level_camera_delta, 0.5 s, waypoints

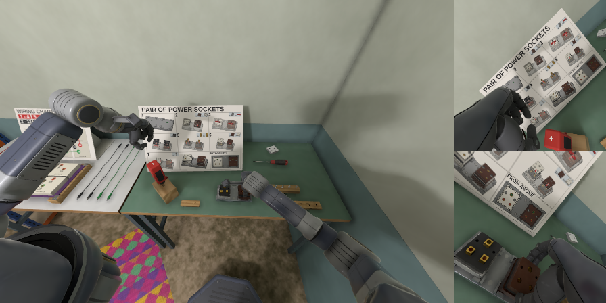R 84 638 397, 0 100 0, 3 0 100, 54, tips 15 11 125, 23 80 125, 6 80 125, -10 42 56, -22 42 51. L -291 371 413, 0 100 1, -17 1 -99, 4, tips 17 -33 107, 18 -61 108, 6 -43 74, -10 -40 66, -21 -39 60. Base. Camera 693, 0 70 71, 100 0 0

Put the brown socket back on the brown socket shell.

R500500500500500500514t500495500i500508500m500509500r500500504l501498505 L500500500500500500501t500500500i500500500m500499500r500500500l500500499 B500500500
